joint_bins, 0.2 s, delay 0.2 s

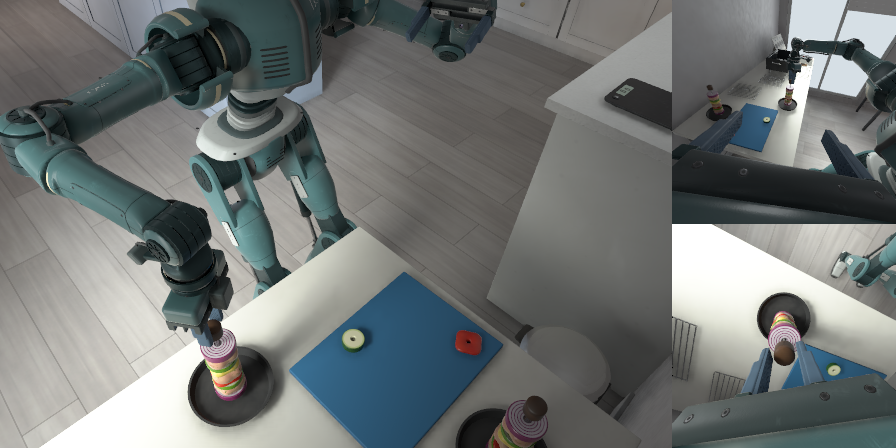R joints 119 78 -119 89 -84 89 158, 424 -502 210, 0 1 -100, -52 86 1, 34. L joints 55 39 -16 116 -71 80 -24, 403 98 436, 11 -93 -36, -99 -7 -12, 110. Torso joints 416. Base. Camera 829 -681 853, -45 52 -72, 75 66 0

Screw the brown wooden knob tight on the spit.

126 128 129 127 128 128 106 97 128 128 128 128 128 128 128 255 128 128 128 128
